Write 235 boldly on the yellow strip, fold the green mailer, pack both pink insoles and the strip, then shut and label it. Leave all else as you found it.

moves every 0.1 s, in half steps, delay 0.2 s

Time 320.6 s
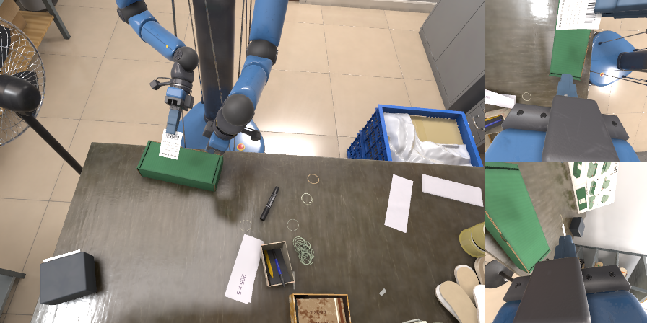C562 R454692375482547413491412454000e412667487 L484693362466594507521500598000e523662432

hold
hold
R497522500
R497544500
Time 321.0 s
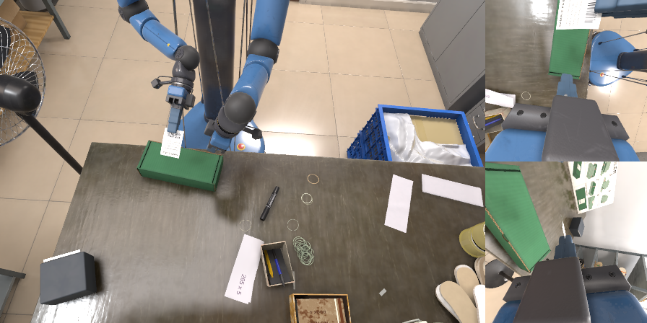C562 R454692375482547413491412454000e413667487 L485693362466594507520500598000e523662433

R493562499
R490574497
R491574495
R494564495501500498500
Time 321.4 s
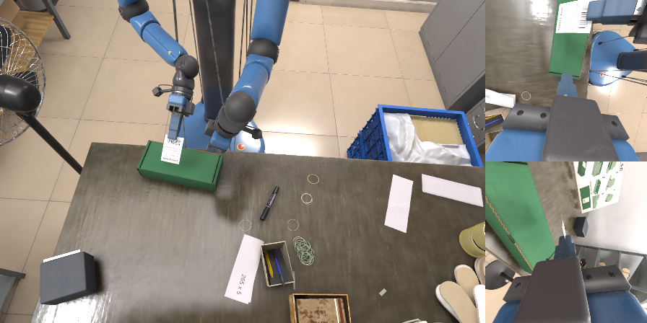C562 R453703375482547413491411454000e413667487 L485693363466594507520500598000e523662432

R497548497
R499536502 L499502502
R499528504503500500500 L484512500498500499500
R500520506507500498500 L466526500498500496500
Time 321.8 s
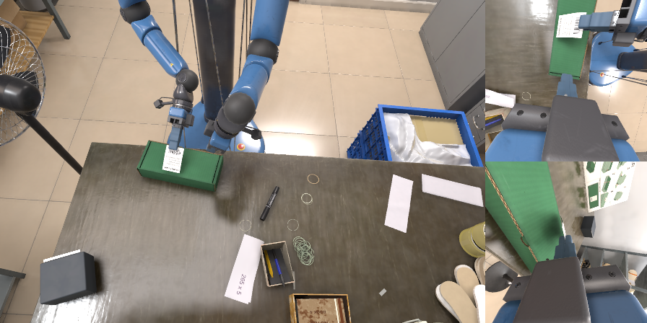C562 R452715374482547414490412454000e414668486 L485693362466594507520500598000e523662432

R502516507510500498500 L446542499500500494500
R502514507510500498500 L432554497499500492500
R502512504510500498500 L424560496499500492500
R502510504510500498500 L422562496498500493500
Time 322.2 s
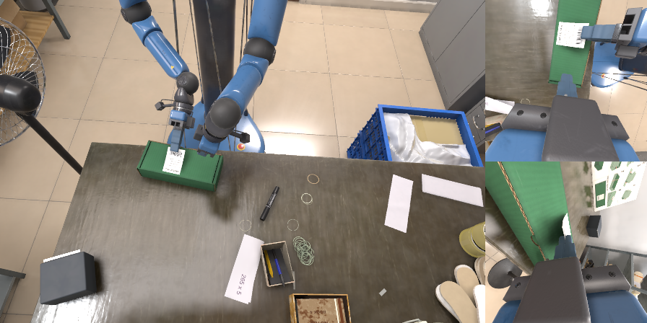C562 R452720375482551416489414450000e415668485 L476701362469595507521500598000e520661432

R500510506510500498500 L426560497496500492500
R500510506510500498500 L432558500495498490500
R500510503510500498500 L442550503496498489500
R500510503508500499500 L456540505498500490500
